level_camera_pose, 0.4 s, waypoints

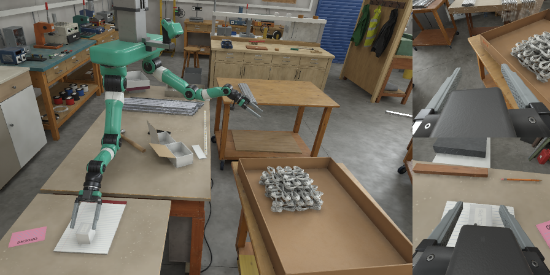R -432 875 775, 0 58 -81, -100 0 0, 74. L 368 675 1520, 84 47 -28, -32 0 -95, 80. Base. Camera 955, 3 49 87, 100 -7 0
R392719444500558419400500500074 L592669630584547472468500405080 B500500500

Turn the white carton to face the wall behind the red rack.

R392716444500555416400500500074
